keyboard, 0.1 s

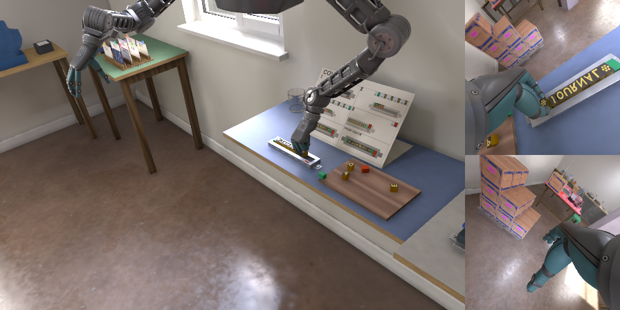R -544 461 1184, 0 100 0, -69 0 -72, 96, tips 15 -12 123, 21 106 124, 4 106 125, -13 107 122. L 166 853 1233, 14 98 11, 79 -18 59, 10, tips 15 -29 124, 15 -63 126, 7 -45 63, -10 -42 56. Base. Camera 891, -8 56 83, 99 14 0

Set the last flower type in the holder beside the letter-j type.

L> a1 f1 x10
